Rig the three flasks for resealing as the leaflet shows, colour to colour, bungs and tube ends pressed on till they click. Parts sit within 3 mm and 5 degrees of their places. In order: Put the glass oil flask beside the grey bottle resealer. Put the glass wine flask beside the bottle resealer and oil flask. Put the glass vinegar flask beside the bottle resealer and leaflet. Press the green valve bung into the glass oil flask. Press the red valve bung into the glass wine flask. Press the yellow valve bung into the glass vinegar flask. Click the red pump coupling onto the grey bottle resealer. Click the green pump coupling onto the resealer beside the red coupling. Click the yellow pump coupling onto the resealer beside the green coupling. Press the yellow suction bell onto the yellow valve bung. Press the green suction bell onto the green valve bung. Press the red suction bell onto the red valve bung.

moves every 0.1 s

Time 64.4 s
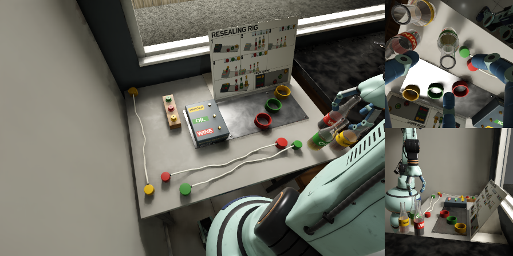C559 R624618336500600500404500472071t500450647i535520647m465520647e569511285 E483559

Rt500511500i490494500m510494500
Rt500512500i491495500m509495500
Rt500512500i496497500m504497500
R501504500t500512500i495497500m505497500
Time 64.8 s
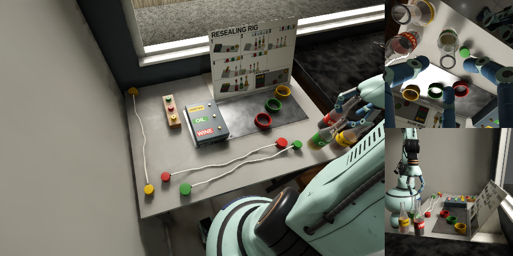C559 R624618336500600500404500472048t500464647i526515647m474515647e569511285 E483559

R503512500t500506500i499499500m501499500
R503520500t500503499i493496498m507496498
R502526500t500504500i498499500m502499500
R500525500i496498500m504498500
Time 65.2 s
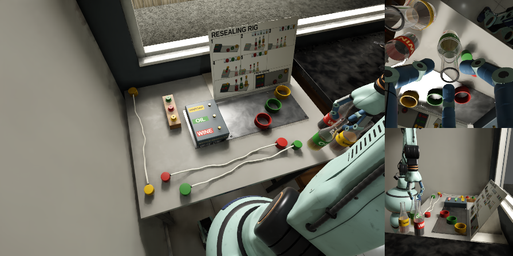C559 R625626336500600500404500472037t500470646i522512646m478512646e572513288 E483559

R500523500t500504501i497499501m503499501
R500516500t500505500i496498500m504498500
Rt500505500i496498500m504498500
Rt500506500i496497500m504497500
